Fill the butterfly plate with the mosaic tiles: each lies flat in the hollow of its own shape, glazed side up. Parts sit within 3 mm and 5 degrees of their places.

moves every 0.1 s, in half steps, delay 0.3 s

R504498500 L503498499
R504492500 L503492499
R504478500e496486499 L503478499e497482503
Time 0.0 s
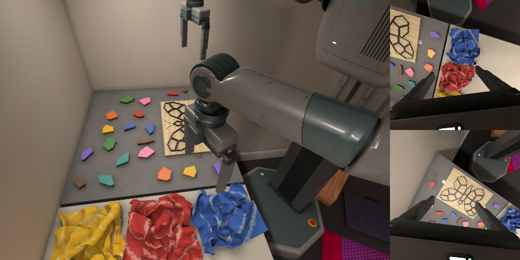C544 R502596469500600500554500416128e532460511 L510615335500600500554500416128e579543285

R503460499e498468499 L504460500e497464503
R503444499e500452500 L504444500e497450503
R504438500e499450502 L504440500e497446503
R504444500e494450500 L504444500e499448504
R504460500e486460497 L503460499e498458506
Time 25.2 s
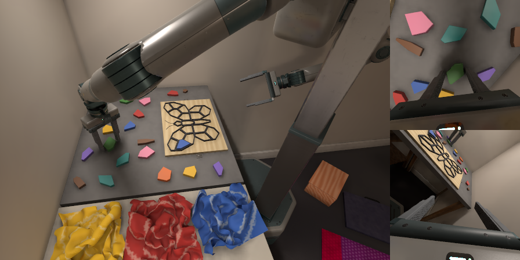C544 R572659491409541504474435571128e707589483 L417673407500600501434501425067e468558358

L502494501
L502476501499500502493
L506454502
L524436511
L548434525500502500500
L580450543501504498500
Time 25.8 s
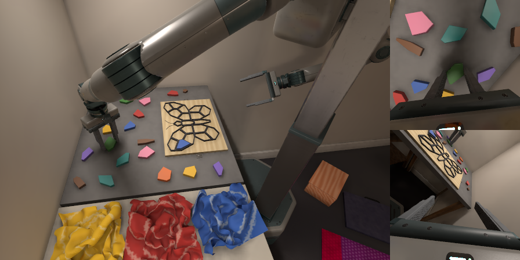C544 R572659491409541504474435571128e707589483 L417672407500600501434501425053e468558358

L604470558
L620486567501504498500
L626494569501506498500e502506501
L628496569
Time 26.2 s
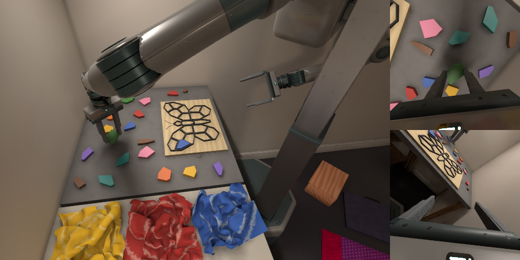C544 R572659490409541504474435571128e707589483 L423663410499600500433500425053e468553352

L628496569501506498500
L629496572
L630498570500506500500
L627496571500506500500
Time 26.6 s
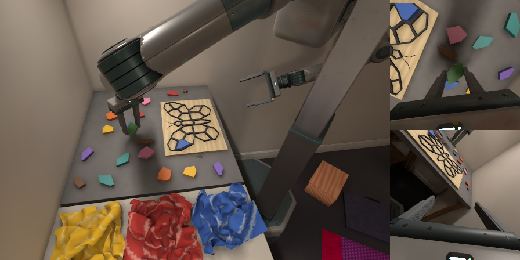C544 R572659491409541504474435571128e707589483 L442662420500600500431500427053e469553351

L627498571500506500500
L627496571
L627496571500506500500
L628496569e508558565
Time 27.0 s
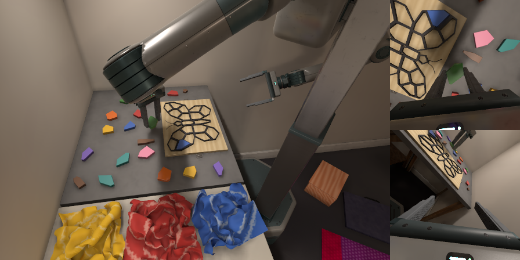C544 R572659491409541504474435571128e707589483 L462662432500600500429500429053e470559355

L628498569501506498500
L627498571501506498500
L628498569
L627496571500506500500
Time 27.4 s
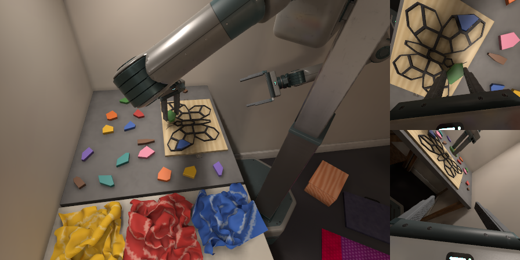C544 R572659491409541504474435571128e707589483 L482661443500600500427500431053e471568364

L624498568
L613500562500506500500e533564589
L596502551e531552576
L571508539e526538557
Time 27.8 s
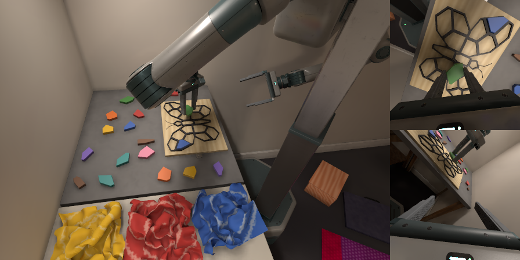C544 R572659491409541504474435571128e707589483 L502661454501600500425501433053e474579376

L548516525
L529518515
L517516506
hold
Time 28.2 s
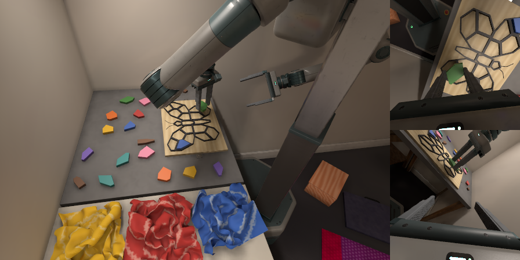C544 R572659491409541504474435571128e707589483 L519662464500600500424500435053e479588389

hold
hold
hold
hold
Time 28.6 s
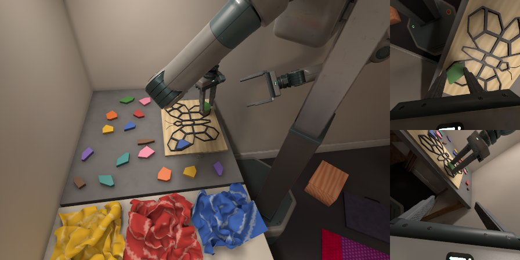C544 R572659491409541504474435571128e707589483 L522665466501600500424500435053e482591392

hold
L501500498
L501500496
hold
L501498498
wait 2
L498510499
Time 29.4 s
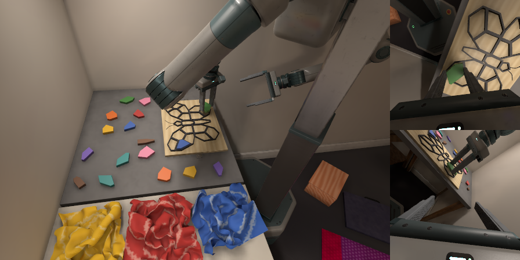C544 R572659491409541504474435571128e707589483 L523665465501600500424501435053e482591391

L496520499500502500500
L496526499
L498524499
L500516500
hold
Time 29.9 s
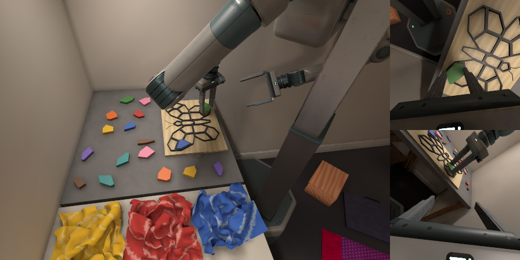C544 R572659491409541504474435571128e707589483 L522666465501600500424501436053e482591391

hold
hold
L503500499500500500510
L503500499500500500505
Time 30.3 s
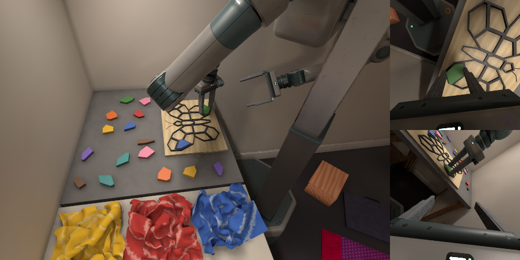C544 R572659491409541504474435571128e707589483 L522670465501600500423501436053e483592391

hold
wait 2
L501500498
L501496498
L501480498
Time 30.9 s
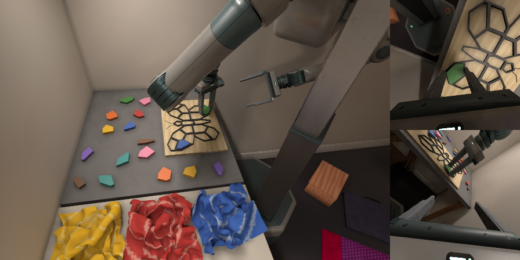C544 R572659491409541504474435571128e707589483 L522670465500600500423500436058e483592391

L499462502
L487458523502502501500
L474466546502504501483
L455480579503508503500e478484564
L443490607503512503500
L433494622503514503500
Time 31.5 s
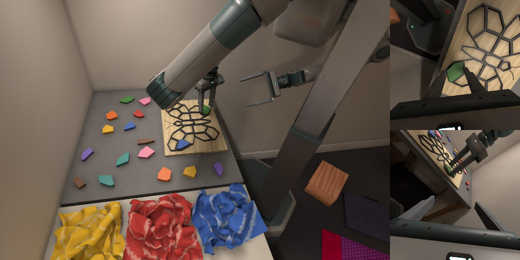C544 R572659491409541504474435571128e707589483 L521666466501600500423501436058e482591392

L430496630504514501500
L427496631504514501500
L429498627503514503500
L436506613503512503500
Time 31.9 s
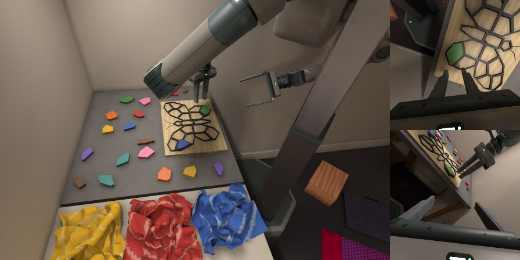C544 R572659491409541504474435571128e707589483 L513664481499600502420500441041e478589403

L447516595505510504500e503484578
L461524569
L474524546504504501500
L486520525502502501500
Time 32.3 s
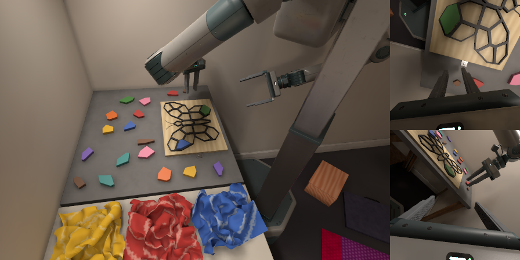C544 R572659491409541504474435571128e707589483 L502664501499600503415500447041e478586419

L494512511
hold
hold
hold
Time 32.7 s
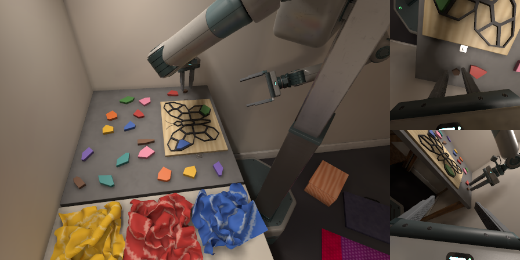C544 R572659491409541504474435571128e707589483 L496668511498600504414500450041e479585427

hold
L496510500
L493522502500498500500
L494526500
L496520499
